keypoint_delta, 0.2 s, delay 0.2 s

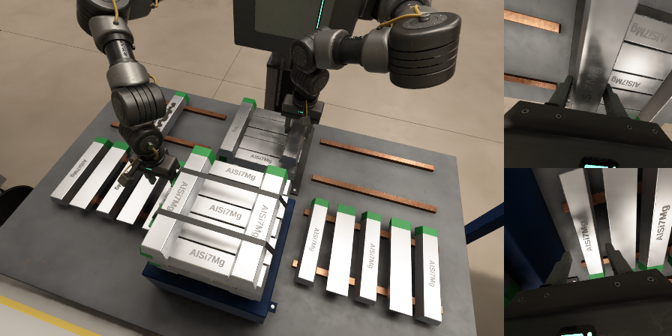R -233 687 409, 1 100 0, -95 1 30, 62. L 154 665 588, 0 100 0, -95 0 31, 54. Base. Camera 788, 2 83 56, 100 -2 0

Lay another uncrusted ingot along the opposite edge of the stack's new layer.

R499554499 L499525497509500497491500504 B500500500
